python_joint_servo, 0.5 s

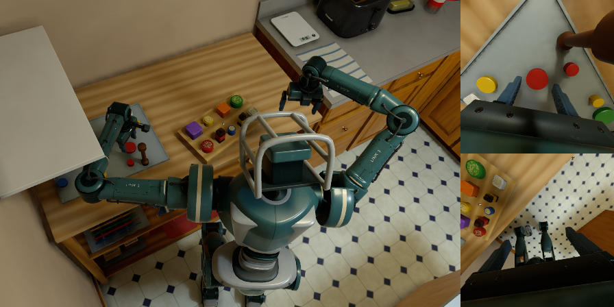R joints 149 29 -122 101 -41 86 -125, 386 -123 291, 1 0 -100, 0 -100 0, 110. L joints 77 93 -79 103 90 -87 -102, 357 505 50, 2 0 -100, -92 38 -1, 62. Torso joints 333. Base. Camera -431 215 1299, 52 -8 -85, 0 -100 10
right.servo_j([2.602, 0.498, -2.128, 1.754, -0.720, 1.508, -2.176])
right.gripper.move(0.110)
left.servo_j([1.337, 1.619, -1.378, 1.798, 1.571, -1.513, -1.784])
left.gripper.move(0.062)
torso.move(0.333)
base.move(0.000, 0.000, 0.000)

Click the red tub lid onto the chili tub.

left.servo_j([1.285, 1.614, -1.417, 1.797, 1.552, -1.424, -1.780])
